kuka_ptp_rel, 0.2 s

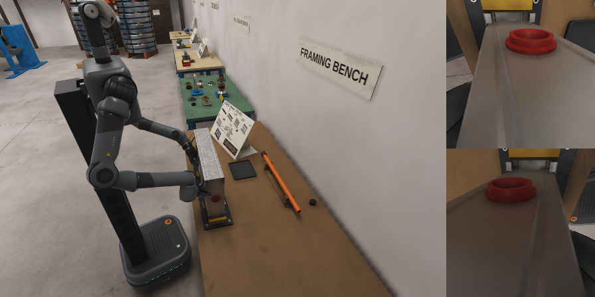R joints -35 33 -6 105 92 -36 104, 363 -280 153, 79 62 4, -3 10 -99, 31, tips 17 14 108, 27 78 109, 6 45 64, -13 43 58. L joints -1 13 -48 90 51 -35 133, 411 -118 153, 32 -94 4, 8 7 99, 31, tips 18 -14 108, 27 -78 109, 6 -45 65, -13 -43 58. Torso joints 879. Base. Camera 19 -1107 984, 38 73 -57, 88 -48 -3

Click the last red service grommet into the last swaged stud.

R: PTP_REL {A1 -2.05, A2 -2.00, A3 0.35, A4 1.16, A5 -1.33, A6 4.06, A7 2.22}
R: GRIP(32.3)
L: PTP_REL {A1 -3.90, A2 -1.84, A3 1.73, A4 0.96, A5 -5.82, A6 2.21, A7 3.61}
L: GRIP(32.6)
